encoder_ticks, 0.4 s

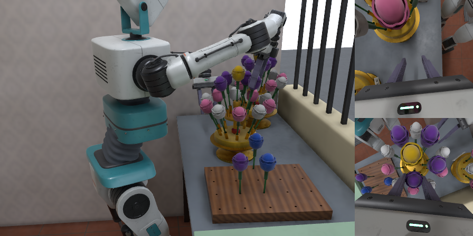R joints 111 16 -104 57 -54 96 97, 530 -90 338, -19 17 -97, 83 56 -6, 53. L joints 68 47 -73 88 98 -80 -69, 479 179 142, -11 -40 -91, -96 27 -1, 54. Torso joints 376. Base. Camera -320 -1118 704, 41 84 -36, 89 -45 -3
3306,2232,859,2701,1430,3137,3152,53,2821,2586,1220,3052,3163,1133,1264,54,376,0,0,2048

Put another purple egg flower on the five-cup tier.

3304,2233,859,2706,1429,3133,3155,70,2821,2586,1220,3052,3163,1133,1264,54,376,0,0,2048
